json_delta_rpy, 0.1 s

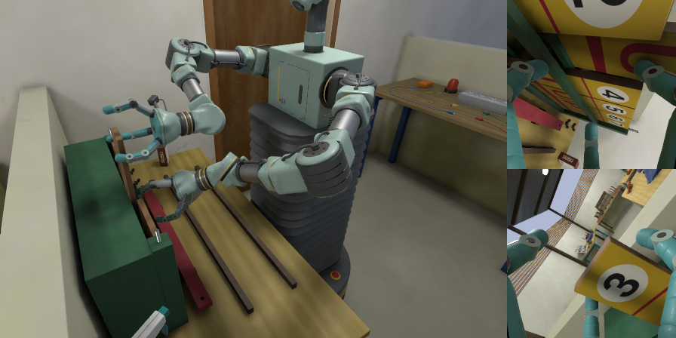R 674 75 456, 100 -1 7, 7 0 -100, 104, tips 0 -59 147, 52 30 146, -52 30 147. L 621 62 240, 78 -48 -40, 55 24 80, 102, tips 0 58 146, 51 -30 147, -51 -30 147. Base. Camera 729 764 764, -44 -71 -55, -85 53 0

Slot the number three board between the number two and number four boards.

{"right": {"position": {"x": -1.8, "y": 0.1, "z": -0.1}}, "left": {"thumb": {"thumb_x": 0.0, "thumb_y": 0.9, "thumb_z": 0.0}}}
